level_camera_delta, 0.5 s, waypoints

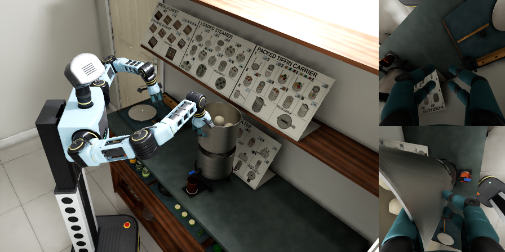R 113 913 1110, 24 95 20, -75 31 -58, 0, tips 18 -7 129, 19 7 131, -19 8 131, -19 -5 130. L -131 983 1452, 30 95 2, -9 0 100, 23, tips 18 20 131, 19 -19 131, -19 -20 131, -19 20 131. Base. Camera 1317, 3 62 78, 100 -5 0

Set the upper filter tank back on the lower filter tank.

R503520505502500495500t499525482i501459465m500459466r500538467 L499500500500500500501t500500500i500500500m500499500r500500500 B500500500
